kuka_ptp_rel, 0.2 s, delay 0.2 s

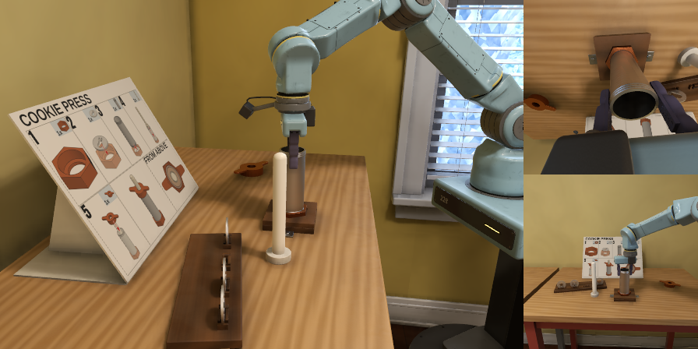R joints 10 44 33 77 -47 79 -164, 650 83 996, -1 0 -100, 24 97 0, 50. Torso joints 502. Base. Camera 918 922 1256, -23 -92 -33, -97 24 0

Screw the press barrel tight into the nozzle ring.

PTP_REL {A1 -2.41, A2 -1.59, A3 -3.94, A4 1.79, A5 3.90, A6 -2.08, A7 20.16}
GRIP(40.5)
